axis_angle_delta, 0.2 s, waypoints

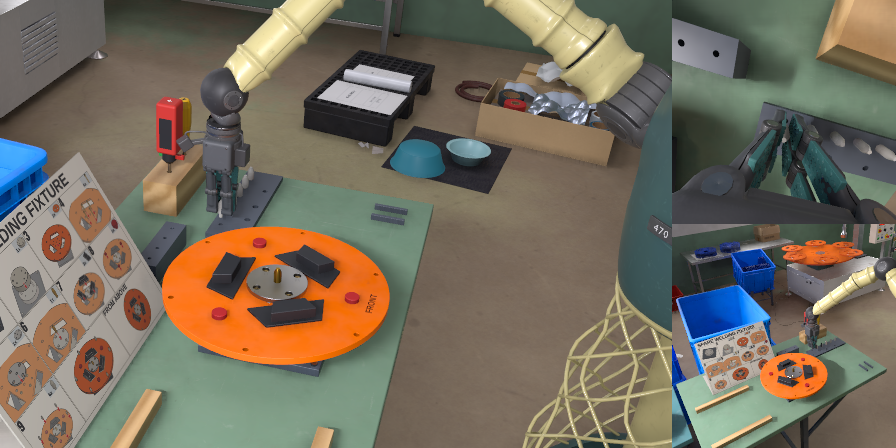R 755 -565 61, 1 0 -100, -65 -76 -1, 8. Base. Camera 1308 813 911, -44 -74 -51, -88 46 9

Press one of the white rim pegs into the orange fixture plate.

position: 0.4 1.4 4.5; rotation: -0.55 0.83 0.06 0.2; gripper: 0.0
base: 0.0 0.0 0.0
